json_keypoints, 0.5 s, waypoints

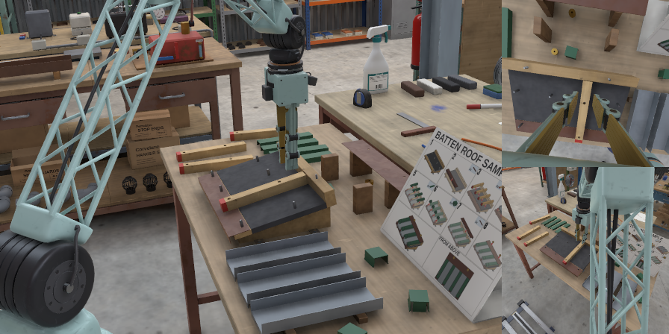R 857 -67 162, 0 0 -100, -72 -69 0, 40. Base. Camera -603 -782 816, 80 46 -38, 47 -88 -6
{"arm": {"points": [857.3, -67.3, 281.8, 878.6, -45.9, 161.9, 835.4, -87.7, 161.8]}, "base": [0.0, 0.0, 0.000]}

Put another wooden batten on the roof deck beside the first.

{"arm": {"points": [857.2, -66.6, 281.4, 879.0, -45.8, 161.4, 835.8, -87.5, 161.3]}, "base": [47.6, 45.0, 0.000]}
